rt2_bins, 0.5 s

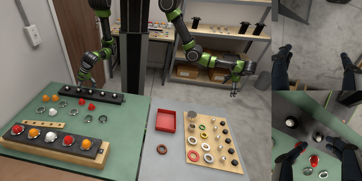R 348 -317 77, -4 7 -100, -43 90 8, 48, tips 0 -33 146, 12 32 147, -12 32 147. L 294 725 58, 0 0 -100, -100 0 0, 126, tips 0 75 145, 12 -74 147, -12 -74 147. Camera 1165 -7 761, -76 2 -65, 1 100 3

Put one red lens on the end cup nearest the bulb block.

0 172 101 122 117 123 61 149 128 128 128 128 128 128 128 128 128 128 128 128 128 128 128 0 128 128 128 128 128 128 128 128 128
